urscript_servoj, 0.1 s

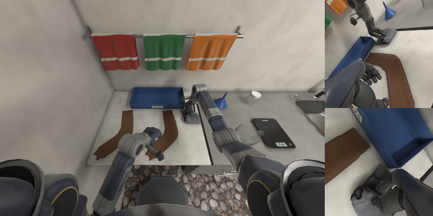R joints 14 48 -32 47 24 -84 -11, 566 -205 318, -48 -18 -86, 80 29 -52, 3, tips 16 34 125, 21 53 126, 4 52 125, -13 47 122, -28 49 110. L joints 2 -13 -31 127 -5 -78 -5, 330 40 401, 0 0 -100, -87 50 0, 46, tips 15 -16 124, 21 -77 125, 4 -77 125, -12 -78 122, -28 -80 109. Torso joints 753. Base. Head 0 52. Camera 109 -1 985, 62 0 -79, 0 -100 0
servoj([0.2395, 0.8341, -0.5600, 0.8200, 0.4207, -1.4680, -0.1925]) # right
rq_move(247) # right
set_thumb([0.016, 0.034, 0.125]) # right
set_index([0.021, 0.053, 0.126]) # right
set_middle([0.004, 0.052, 0.125]) # right
set_ring([-0.013, 0.047, 0.122]) # right
set_little([-0.028, 0.049, 0.110]) # right
servoj([0.0342, -0.2259, -0.5349, 2.2080, -0.0795, -1.3628, -0.0796]) # left
rq_move(133) # left
set_thumb([0.015, -0.016, 0.124]) # left
set_index([0.021, -0.077, 0.125]) # left
set_middle([0.004, -0.077, 0.125]) # left
set_ring([-0.012, -0.078, 0.122]) # left
set_little([-0.028, -0.080, 0.109]) # left
set_torso([0.753])
set_base([0.000, 0.000, 0.0000])
set_head([0.0005, 0.9058])

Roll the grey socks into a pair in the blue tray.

servoj([0.2660, 0.7930, -0.5535, 0.8912, 0.4130, -1.4322, -0.1871]) # right
rq_move(219) # right
set_thumb([0.015, 0.028, 0.124]) # right
set_index([0.021, 0.068, 0.127]) # right
set_middle([0.004, 0.068, 0.125]) # right
set_ring([-0.014, 0.072, 0.124]) # right
set_little([-0.030, 0.070, 0.110]) # right
rq_move(132) # left
set_ring([-0.012, -0.077, 0.121]) # left
set_little([-0.027, -0.079, 0.109]) # left
set_base([0.000, 0.000, -0.0001])
